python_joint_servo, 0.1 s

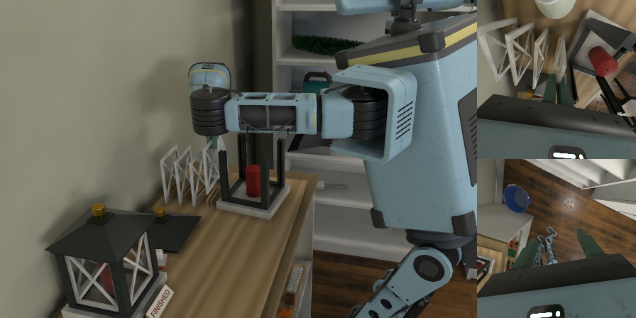R joints 47 117 -22 117 115 -88 45, 301 -503 339, 0 0 -100, -50 -87 0, 77. L joints 107 36 -90 87 85 -102 -14, 524 248 196, -9 21 -97, -90 -43 -1, 5. Torso joints 469. Base. Camera -410 1116 783, 62 -65 -45, -74 -67 -5
right.servo_j([0.825, 2.044, -0.385, 2.042, 2.008, -1.528, 0.777])
right.gripper.move(0.077)
left.servo_j([1.863, 0.633, -1.563, 1.523, 1.490, -1.782, -0.245])
left.gripper.move(0.005)
torso.move(0.469)
base.move(0.000, 0.000, 0.000)

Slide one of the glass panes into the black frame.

right.servo_j([0.828, 2.046, -0.385, 2.041, 2.010, -1.528, 0.776])
left.servo_j([1.975, 0.651, -1.560, 1.549, 1.573, -1.812, -0.236])
left.gripper.move(0.000)
